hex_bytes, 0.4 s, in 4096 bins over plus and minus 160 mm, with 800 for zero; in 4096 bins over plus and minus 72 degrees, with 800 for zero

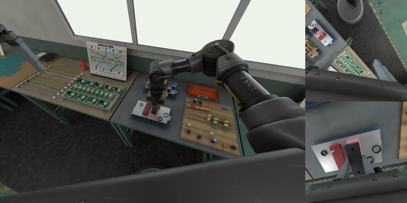R 22 584 405, 0 100 0, 95 0 -31, 35. L -366 168 227, 0 100 0, -94 0 -35, 110. Base. Camera 1530, 0 79 61, 100 0 0

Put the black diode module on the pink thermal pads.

8037FE879800800800C46800800800800800800000800800800
